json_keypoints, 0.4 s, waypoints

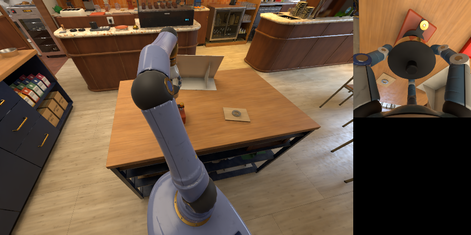R 516 -148 229, 0 0 -100, 92 -40 0, 84, tips 0 -52 147, 43 24 147, -42 23 147. Base. Head -30 48. Camera 8 111 645, 58 -34 -74, -50 -86 0
{"arm": {"points": [515.7, -148.0, 348.6, 468.4, -127.1, 228.6, 563.3, -168.5, 228.7], "thumb": [0.0, -52.5, 146.6], "index": [43.0, 24.0, 146.6], "middle": [-41.8, 22.6, 146.7]}, "base": [0.0, 0.0, 0.000], "head": [-0.528, 0.835]}

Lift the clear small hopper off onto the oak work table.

{"arm": {"points": [445.6, -114.1, 351.2, 419.2, -79.3, 231.0, 473.2, -149.5, 231.4], "thumb": [0.0, -42.7, 145.8], "index": [25.6, 15.0, 143.6], "middle": [-24.5, 14.6, 143.5]}, "base": [0.1, 0.2, 0.000]}
